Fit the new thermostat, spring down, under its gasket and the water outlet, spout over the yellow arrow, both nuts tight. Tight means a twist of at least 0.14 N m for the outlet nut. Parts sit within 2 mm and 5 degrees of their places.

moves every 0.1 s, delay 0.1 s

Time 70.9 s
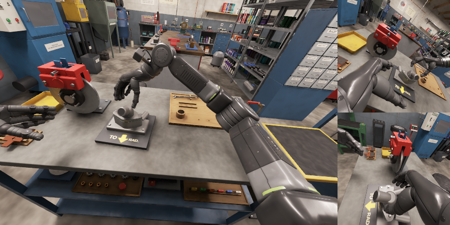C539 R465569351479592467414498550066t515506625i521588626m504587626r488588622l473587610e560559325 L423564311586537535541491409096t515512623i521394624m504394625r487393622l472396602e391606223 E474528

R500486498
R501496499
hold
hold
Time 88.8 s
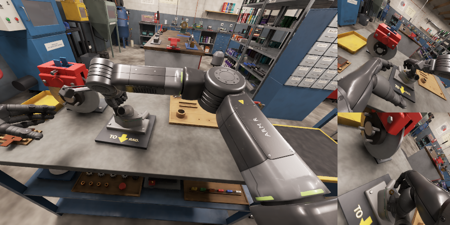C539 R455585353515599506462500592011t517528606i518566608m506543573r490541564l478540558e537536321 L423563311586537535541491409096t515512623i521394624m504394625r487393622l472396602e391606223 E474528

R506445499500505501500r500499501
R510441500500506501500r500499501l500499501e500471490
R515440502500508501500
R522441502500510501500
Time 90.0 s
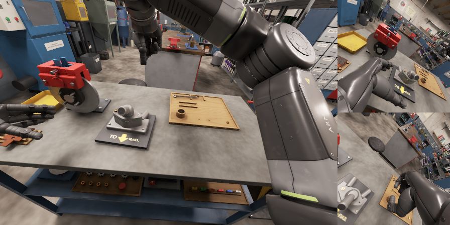C539 R487535357510600500503499600012t517528606i518566608m506544574r490540566l479539559e555513313 L423563311586537535541491409096t515512623i521394624m504394625r487393622l472396602e391606223 E474528

R561512507500516501500e545503494
R559517507500515501500e543512497
R557520507500514502500e542516497
R556523506500513502500
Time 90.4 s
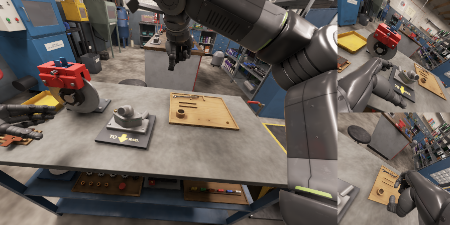C539 R511540360507600499524499597012t517528606i518566608m506544574r490540566l479539559e573513310 L423563311586537535541491409096t515512623i521394624m504394625r487393622l472396602e391606223 E474528

R555525506500513501500
R554527506500513501500
R552529506500513501500
R551531506501512501500e534522489
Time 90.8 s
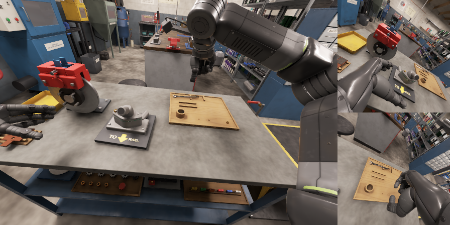C539 R532550362505600498541500591012t517528606i518566608m506544574r490540566l479539559e589522308 L423563311586537535541491409096t515512623i521394624m504394625r487393622l472396602e391606223 E474528

R551532505501512501500
R550532505501512501500
R549534505501512501500
R548535505501512500500
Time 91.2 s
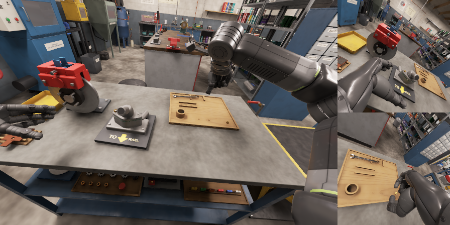C539 R552563364502600499556500583012t517528606i518566608m506544574r490540566l479539559e603532303 L423563311586537535541491409096t515512623i521394624m504394625r487393622l472396602e391606223 E474528

R548536505501512501500
R547537505501512501500
R545538505501512501500
R542537504501512500500
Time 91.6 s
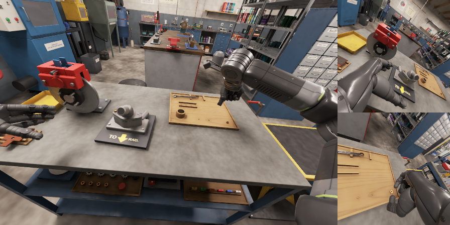C539 R571578366501600499569500573012t517528606i518566608m506544574r490540566l479539559e613542297 L423563311586537535541491409096t515512623i521394624m504394625r487393622l472396602e391606223 E474528

R539536504501511500500
R532531503501508500500
R522525501
R513517500
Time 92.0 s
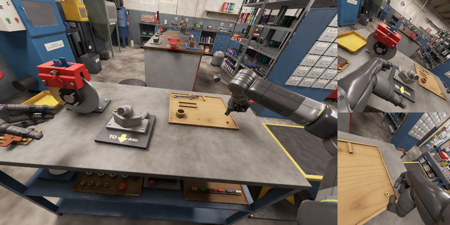C539 R588593369500600500579500561012t517528606i518566608m506544574r490540566l479539559e619550291 L423563311586537535541491409096t515512623i521394624m504394625r487393622l472396602e391606223 E474528

R505507499
R501501499
hold
hold
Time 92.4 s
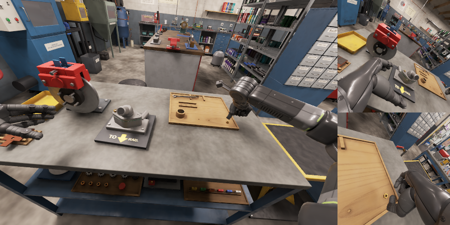C539 R590597369500600500579500561012t517528606i518566608m506544574r490540566l479539559e619551290 L423563311586537535541491409096t515512623i521394624m504394625r487393622l472396602e391606223 E474528

hold
hold
R498498498
hold
hold
R499498499
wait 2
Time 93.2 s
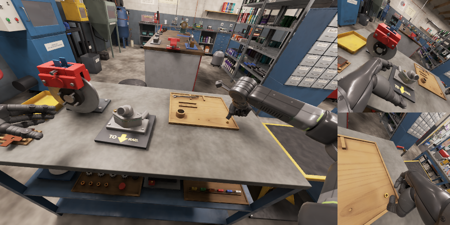C539 R590597369500600500579500561012t517528606i518566608m506544574r490540566l479539559e619551290 L423563311586537535541491409096t515512623i521394624m504394625r487393622l472396602e391606223 E474528

R500507498500503500500
R500515498500505500500
R500521498500505500500
R499520498500504500500
R499517498
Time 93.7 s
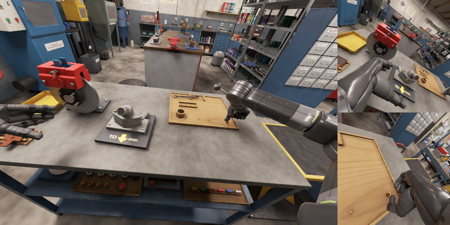C539 R590602368500600500582500557012t517528606i518566608m506544574r490540566l479539559e618551291 L423563311586537535541491409096t515512623i521394624m504394625r487393622l472396602e391606223 E474528

R500512498
R500506499
hold
hold
